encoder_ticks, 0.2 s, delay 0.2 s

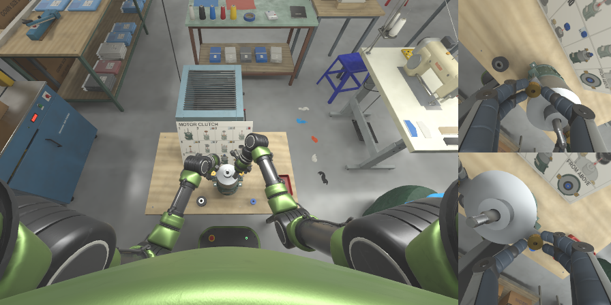R joints -15 5 85 36 -107 66, 428 -62 943, 0 0 -100, 70 -71 0, 22, tips 0 -20 145, 12 18 146, -12 19 146. L joints -18 -11 101 17 -53 153, 430 80 943, 0 0 -100, 77 -63 1, 19, tips 0 18 145, 12 -18 146, -12 -18 147. Torso joints 839. Base. Head 0 63. Camera 96 1 1824, 45 0 -89, 0 -100 0
1874,2101,3010,2456,825,2798,22,0,-20,145,12,18,146,-12,19,146,1843,1923,3196,2242,1449,3788,19,0,18,145,12,-18,146,-12,-18,147,839,0,0,2048,2048,2764

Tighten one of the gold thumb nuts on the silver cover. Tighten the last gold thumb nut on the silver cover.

1889,2033,3086,2501,1054,3107,17,0,-18,146,12,16,146,-12,15,146,1904,1970,3151,2461,1231,3334,2,0,9,143,12,-11,144,-12,-11,145,838,0,0,2048,2048,2764
